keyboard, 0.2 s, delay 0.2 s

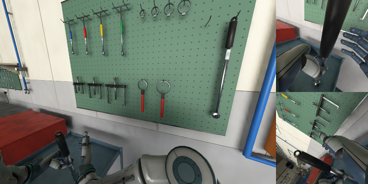R -315 341 371, -95 -22 21, 23 -7 97, 0, tips 64 96 80, 23 89 110, 4 92 116, -14 87 111, -33 77 96. L -346 452 387, 66 66 37, 47 4 -88, 8, tips 17 -35 121, 17 -56 121, 5 -60 123, -13 -53 119, -27 -56 107. Camera 1459, 0 21 98, 100 0 0

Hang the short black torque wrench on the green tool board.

R> a19 r5 w2 i1 L> x8
